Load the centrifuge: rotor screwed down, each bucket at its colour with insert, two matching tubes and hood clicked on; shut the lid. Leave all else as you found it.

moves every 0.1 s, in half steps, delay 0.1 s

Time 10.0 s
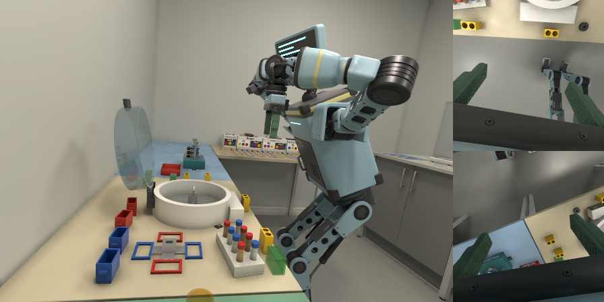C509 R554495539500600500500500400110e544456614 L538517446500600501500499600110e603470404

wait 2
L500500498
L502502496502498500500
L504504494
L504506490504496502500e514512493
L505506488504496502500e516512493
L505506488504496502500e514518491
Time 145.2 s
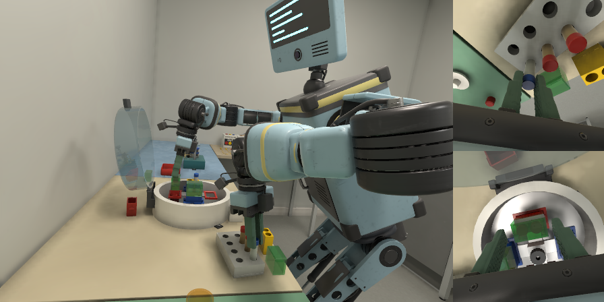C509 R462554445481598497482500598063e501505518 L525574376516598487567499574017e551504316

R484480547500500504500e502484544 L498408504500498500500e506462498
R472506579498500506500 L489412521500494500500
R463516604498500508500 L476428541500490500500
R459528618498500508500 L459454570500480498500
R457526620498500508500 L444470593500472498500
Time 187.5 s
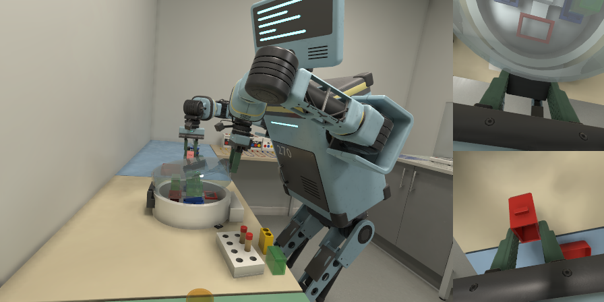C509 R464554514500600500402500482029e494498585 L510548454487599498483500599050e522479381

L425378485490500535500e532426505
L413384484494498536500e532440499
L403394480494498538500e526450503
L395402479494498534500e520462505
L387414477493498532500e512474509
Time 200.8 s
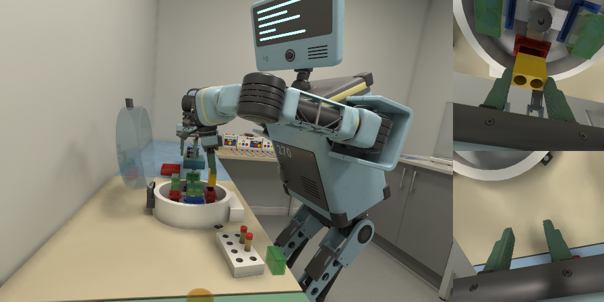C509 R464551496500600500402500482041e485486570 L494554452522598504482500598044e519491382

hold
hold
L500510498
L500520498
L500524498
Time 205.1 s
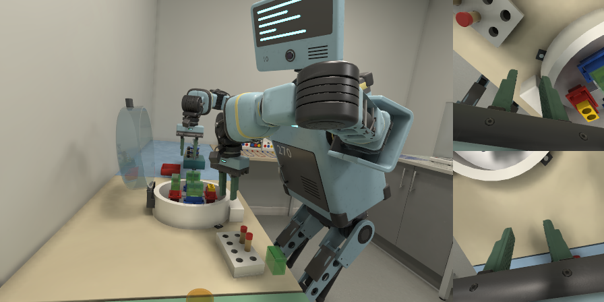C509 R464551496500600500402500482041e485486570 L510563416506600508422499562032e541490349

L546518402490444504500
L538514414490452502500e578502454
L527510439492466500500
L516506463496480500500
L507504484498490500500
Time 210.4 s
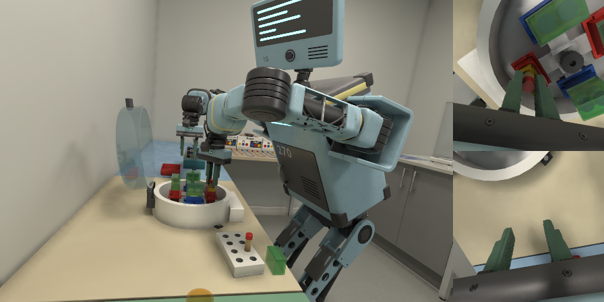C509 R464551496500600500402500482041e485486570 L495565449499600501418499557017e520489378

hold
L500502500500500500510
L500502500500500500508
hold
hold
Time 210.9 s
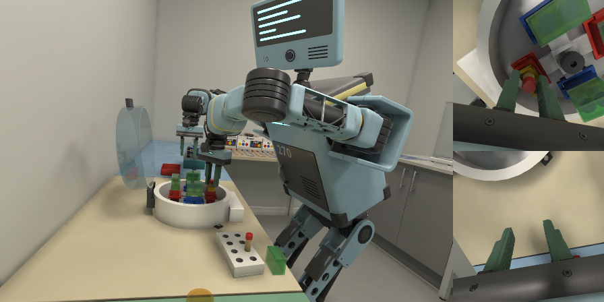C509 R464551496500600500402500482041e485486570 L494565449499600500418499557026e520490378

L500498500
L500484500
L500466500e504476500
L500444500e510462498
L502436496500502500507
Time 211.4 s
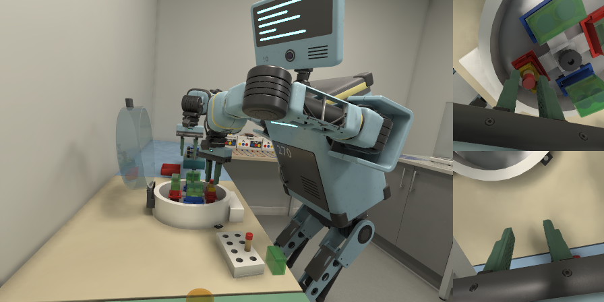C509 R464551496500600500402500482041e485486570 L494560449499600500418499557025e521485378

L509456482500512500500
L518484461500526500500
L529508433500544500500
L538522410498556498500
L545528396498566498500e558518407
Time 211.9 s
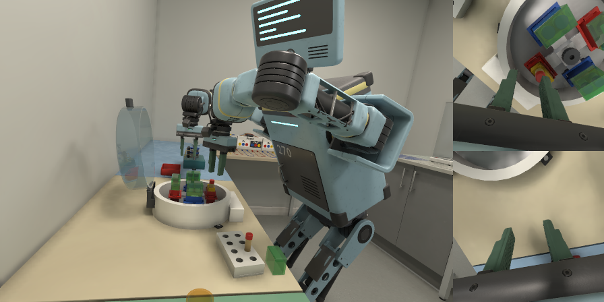C509 R464551496500600500402500482041e485486570 L498553440499600501430499572032e526483369

L549528392500570498500e572516405
L551530390500572498500e582522406
L551530390500572498500e590526412
L549528388498572500500e598524419
L549530390498572500500e605522431
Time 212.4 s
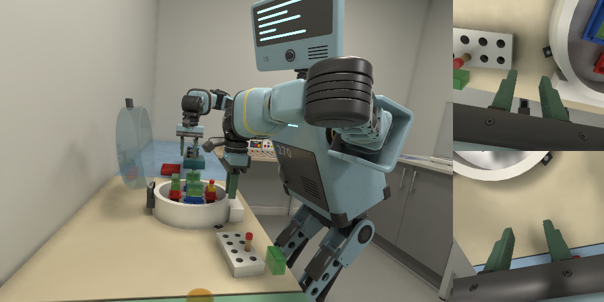C509 R464551496500600500402500482041e485486570 L512561408499600501494499600032e552490340

L545526400498566498500
L538522414498556498500
L527516439498540498500
L516510463500526498500
L507504484
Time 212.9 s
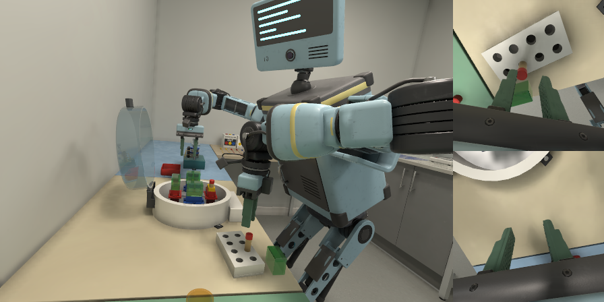C509 R464551496500600500402500482041e485486570 L522567386500600501542499591032e573496329

L502502496500504500500
L500500500
hold
L500502500
L498512500
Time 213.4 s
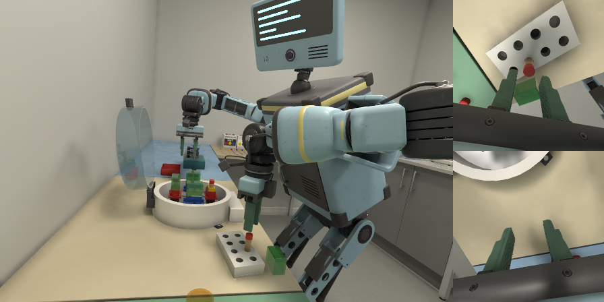C509 R464551496500600500402500482041e485486570 L523568385500600501546499589032e574496329

L498526500
L498538500
L498540500
L500530500
L500516500498500500482
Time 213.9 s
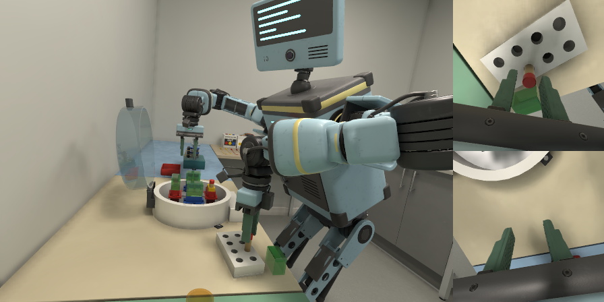C509 R464551496500600500402500482041e485486570 L522576385500600501546499589032e572500329

hold
L500500500
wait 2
L500498500500500502497
L500494500
L500482500
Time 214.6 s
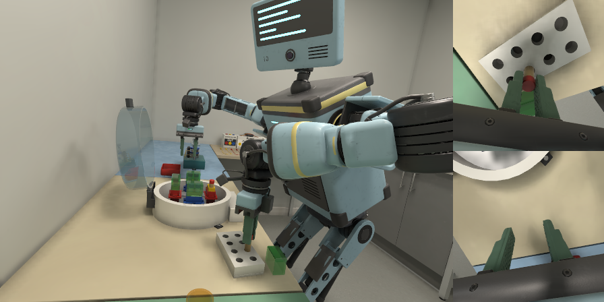C509 R464551496500600500402500482041e485486570 L522577385500600500546500589017e572500329

L500466500e502478502
L500440500
L498424506
L489436525502508498500
L480458549502518498500
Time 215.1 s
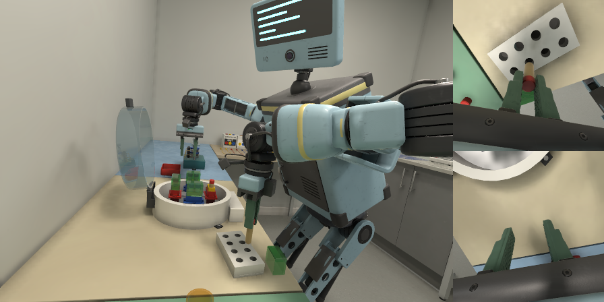C509 R464551496500600500402500482041e485486570 L522565385499600500546501589017e574494329

L466468578500530500500
L456470598500538500500e396466555
L453472610500542500500e391466567
L453470614500542500500e395472577
L453470614500542500500e402482585
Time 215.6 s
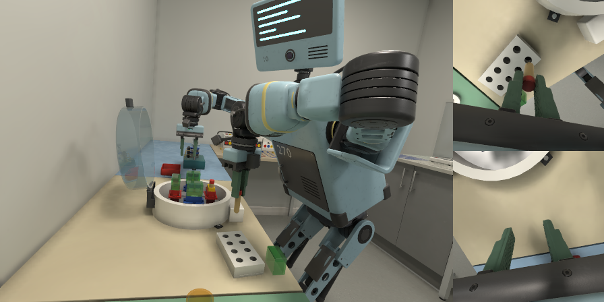C509 R464551496500600500402500482041e485486570 L513555406500600500569500573017e552486341

L453470612500542500500e414482588
L453468612502542500500e422484596
L453470612502542500500e432490595
L455470608502542500500e442490597
L460478598500538500500
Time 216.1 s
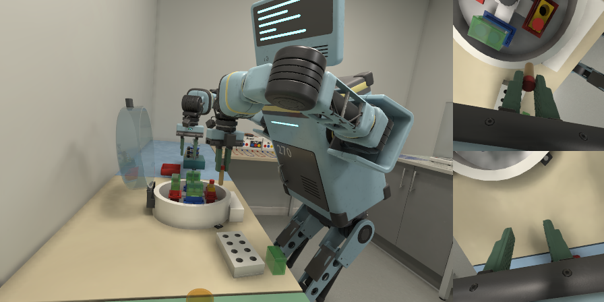C509 R464551496500600500402500482041e485486570 L501547437501600500592499540017e529482366

L469498573500528502500
L480524549502518502500
L489538521
L494536506500502500500
L500522500
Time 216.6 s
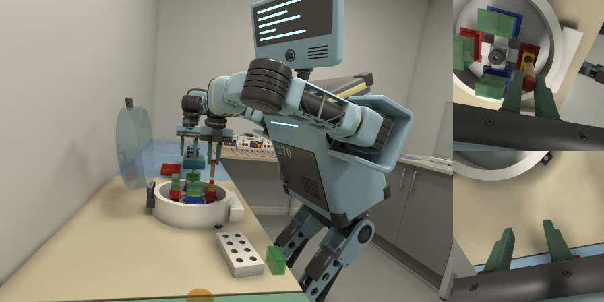C509 R464551496500600500402500482041e485486570 L493550454501600501598499518017e520486382

hold
L500502498500500502500
hold
hold
L500508498502502498500
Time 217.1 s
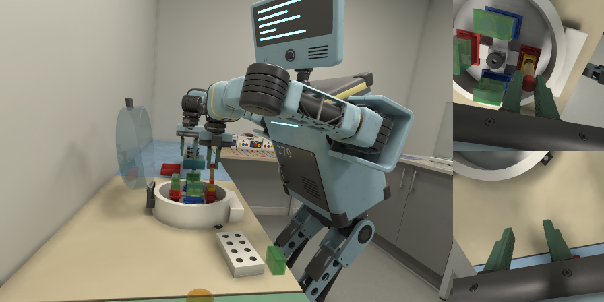C509 R464551496500600500402500482041e485486570 L493551454500600500598500518017e520486382

L500516496504502496500
L500524496
L500526500
L500534502e496508506
L500542500e496514504
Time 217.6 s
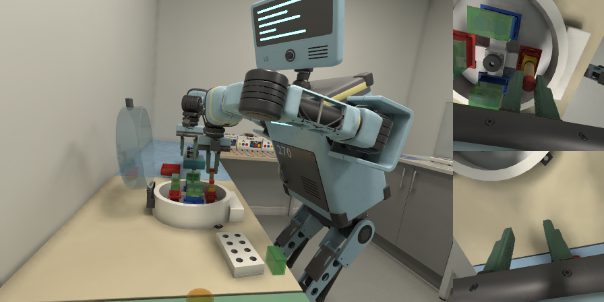C509 R464551496500600500402500482041e485486570 L493556454502600502599498517017e519490381

L500536500
L502526500
L500516500
L500510500
hold
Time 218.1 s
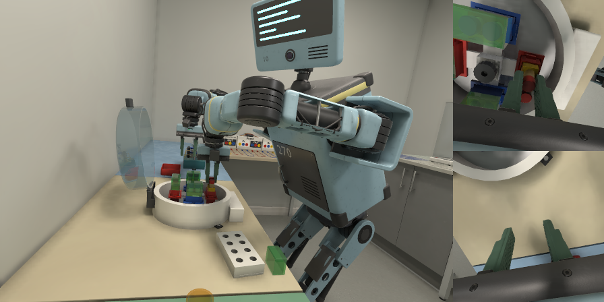C509 R464551496500600500402500482041e485486570 L493564454502600502599498517017e518494382

L500502500
hold
hold
L500500500500500500508
hold
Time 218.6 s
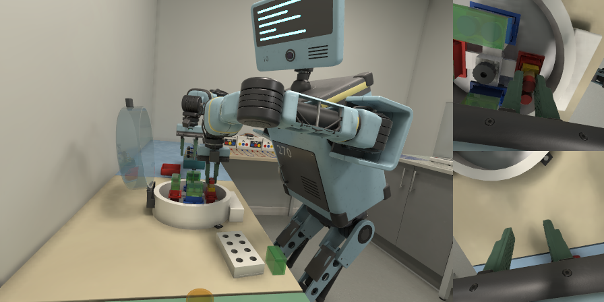C509 R464551496500600500402500482041e485486570 L493565454502600502599498517024e518494382

hold
hold
L500492500
L500476500
L500454500
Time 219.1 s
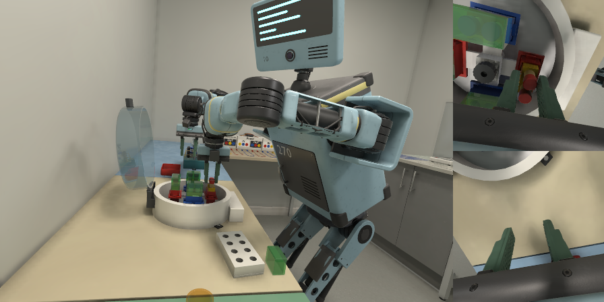C509 R464551496500600500402500482041e485486570 L493563454502600502599498517025e518493382

L502436498
L507442488498492500540
L517472469496482500540e515474473
L531500444496468498533e524484455
L546518420494452496500e533488436
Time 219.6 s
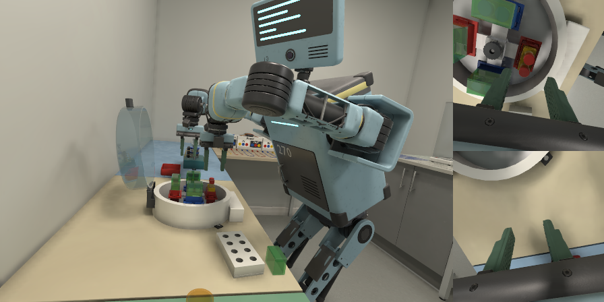C509 R464551496500600500402500482041e485486570 L497552448502600500595498530062e522486375

L556528401492442496500e544494420
L561528393492438496500e554500413
L565530391492436494500e562506411
L565530391492434492500e570508413
L563530393494434492500e578512416
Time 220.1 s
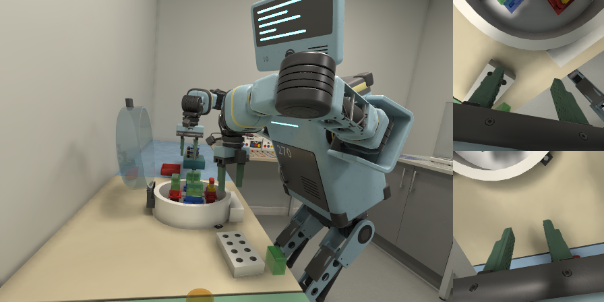C509 R464551496500600500402500482041e485486570 L512559422507600496568499573066e534485357

L565530393494436492500e588512420
L565530393496436490500e600520421
L565530393496436490500e611528427
L563530399498438490500e615528439
L556526409498444492500e612524451
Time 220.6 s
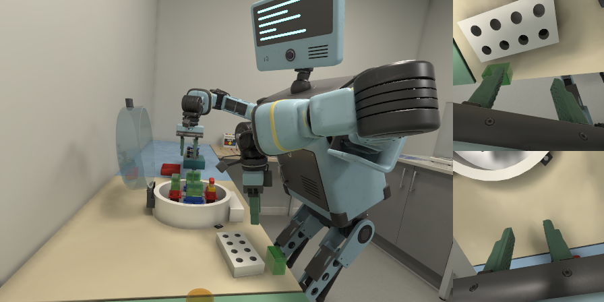C509 R464551496500600500402500482041e485486570 L529568393517599499514499599066e560490335

L545520428500456494500e593520468
L530514453500470496500
L515508475500484498500
L506502490
hold
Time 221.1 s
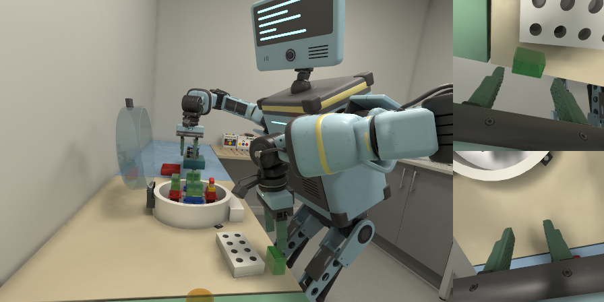C509 R464551496500600500402500482041e485486570 L538572379520598505483498598066e582496327

hold
hold
L502510502
L504524502498500500500
L506538502
L506546502
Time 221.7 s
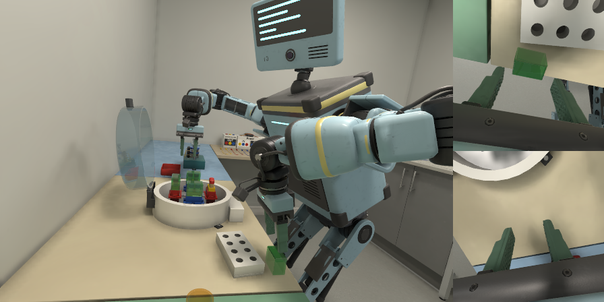C509 R464551496500600500402500482041e485486570 L538574379520598504483499599066e581496327

L508546502
L508536502
L506522500498500500500
L502512500498500500480
hold
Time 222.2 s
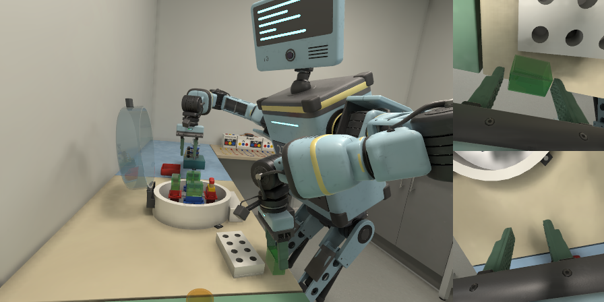C509 R464551496500600500402500482041e485486570 L540584380520598503483500599066e579501327

hold
hold
hold
L500498500500500500493
L500494500500500500504
L498484502
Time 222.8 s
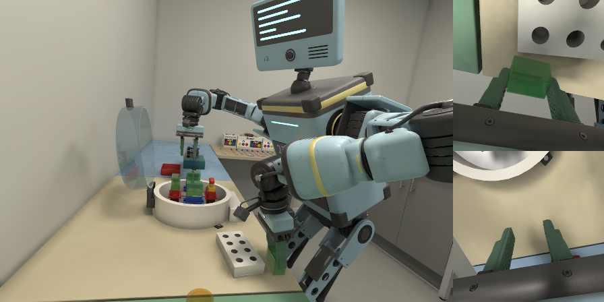C509 R464551496500600500402500482041e485486570 L540584380520598503483500599051e579501327

L496474506
L483466525e472476507
L468462548
L453458570500500498500
L444454587
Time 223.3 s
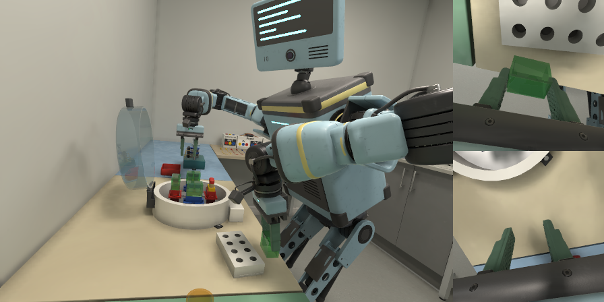C509 R464551496500600500402500482041e485486570 L534575389521598503483500599051e568495331

L442452593
L440452593502500500500e403468559
L440452593e411466566
L440450593e419468570
L442450593
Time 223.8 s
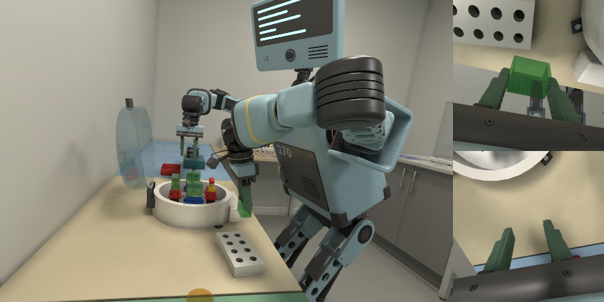C509 R464551496500600500402500482041e485486570 L520563412522598503483500599051e547489344

L442452593
L440452593
L440452593e444480585
L442452591500500498500e450478590
L446458587e458486586
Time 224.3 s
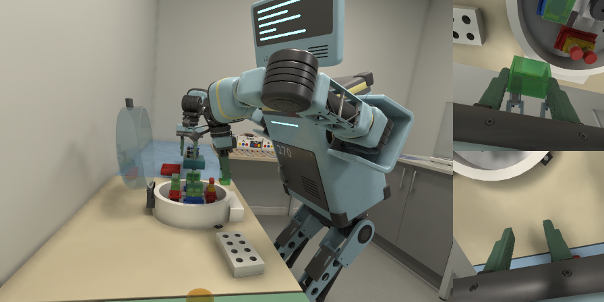C509 R464551496500600500402500482041e485486570 L504550437522597503483500599051e529483365

L455484572e465498576
L464508554
L479528529
L490530510
L498520500
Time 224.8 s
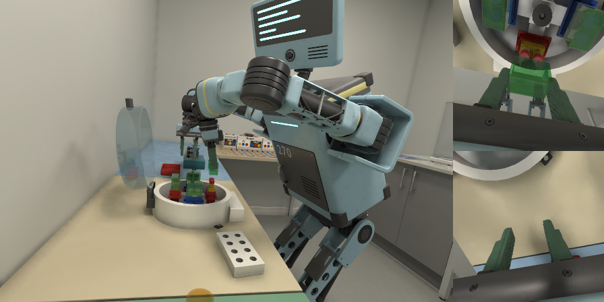C509 R464551496500600500402500482041e485486570 L494550452523597503483501599051e520484384

hold
hold
hold
L500508500502500502500
L502518500
L502526498502500502500
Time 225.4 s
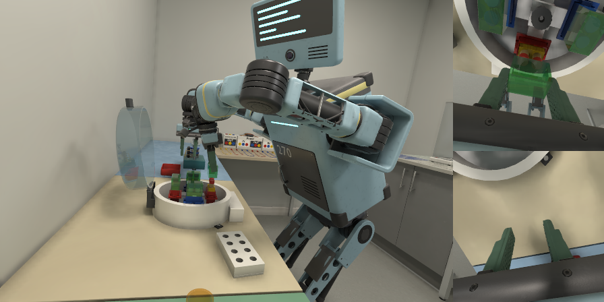C509 R464551496500600500402500482041e485486570 L494552452522597504483500599051e520485383

L500530498
L498532500
L500532500
L500526500
L500520500e498502504
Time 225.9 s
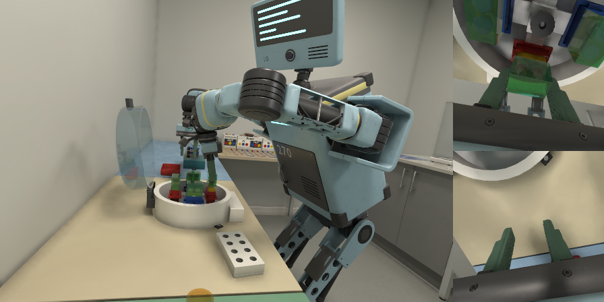C509 R464551496500600500402500482041e485486570 L495560452521598505483499599051e519490382

L500520500e496502508
L500522500e498508502
L502522500e498512500
L502526500500500502500e498512500
L502530500e496518502
